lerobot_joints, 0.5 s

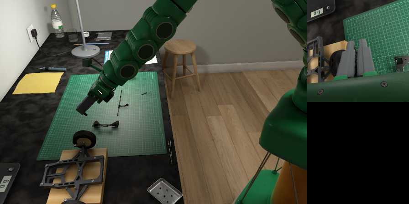R joints -51 14 11 24 -36 -1 -153, 629 575 902, 42 59 -69, 68 -71 -20, 7. Camera -42 941 1431, 56 -60 -58, -74 -67 -2
{"j1.pos": -50.5, "j2.pos": 14.2, "j3.pos": 11.3, "j4.pos": 23.9, "j5.pos": -36.3, "j6.pos": -1.5, "j7.pos": -153.5, "grip.pos": 8}

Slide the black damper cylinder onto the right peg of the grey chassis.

{"j1.pos": -41.3, "j2.pos": 14.1, "j3.pos": -3.3, "j4.pos": 26.8, "j5.pos": -22.8, "j6.pos": -9.7, "j7.pos": -151.1, "grip.pos": 0}
